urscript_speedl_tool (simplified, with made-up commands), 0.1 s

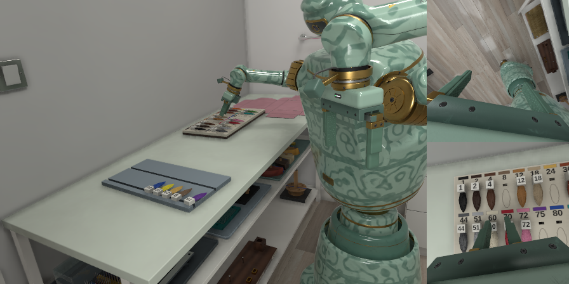R 11 404 1569, -43 88 19, 40 0 92, 29. L 232 240 570, 4 100 1, -26 0 97, 110. Base. Camera 490, -3 33 94, 100 10 0

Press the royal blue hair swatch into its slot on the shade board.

right: speedl(in_tool([0.068, -0.262, 0.040, 0.23, 0.00, -0.45]), a=5)
right: rq_move(188)
left: speedl(in_tool([0.000, 0.000, 0.000, 0.00, 0.00, 0.00]), a=5)
left: rq_move(0)
set_base([0.000, 0.000, 0.00])
